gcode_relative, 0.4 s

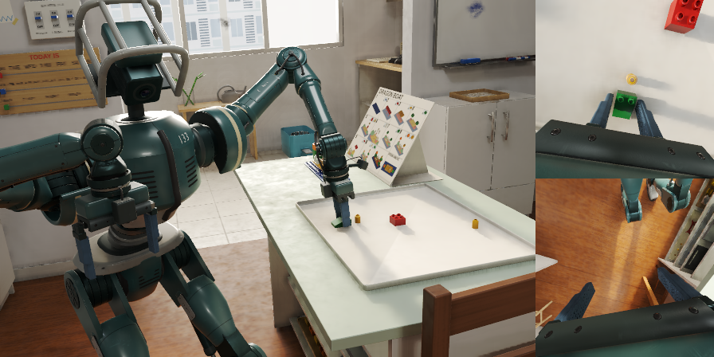R 343 -237 182, 0 0 -100, 0 100 0, 110. L 302 422 21, 6 10 -99, 85 -52 0, 40. Base. Camera 1091 -579 558, -70 65 -31, 69 72 -7

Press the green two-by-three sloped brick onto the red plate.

T2 G91 G1 X0.0 Y0.0 Z0.0 A0.0 B0.0 C0.0 S0.0
